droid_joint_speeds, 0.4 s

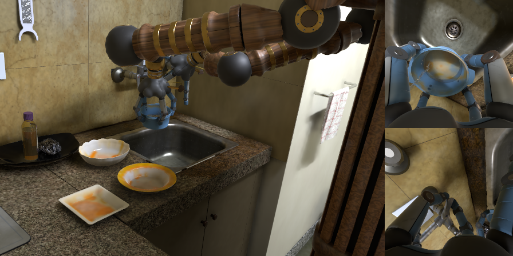R joints -57 68 93 104 158 65 5, 876 -159 227, 78 11 -62, -34 90 -27, 5, tips 0 -12 179, 153 0 151, 0 13 179, -140 0 161. L joints 25 75 -96 84 75 -73 46, 753 7 113, 9 -15 -98, -96 25 -12, 113, tips 0 50 178, 82 0 179, 0 -82 178, -51 -2 179. Torso joints 457. Camera -208 979 580, 57 -74 -35, -76 -64 10

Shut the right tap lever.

[-0.01, 0.01, 0.03, 0.00, 0.01, -0.02, 0.03, 0.97, 0.000, 0.000, 0.000, 0.000, 0.000, 0.000, 0.000, 0.000, 0.000, 0.000, 0.000, 0.000, 0.00, 0.00, 0.00, 0.00, 0.00, 0.00, 0.00, 0.50, 0.000, 0.000, 0.000, 0.000, 0.000, 0.000, 0.000, 0.000, 0.000, 0.000, 0.000, 0.000, 0.000]
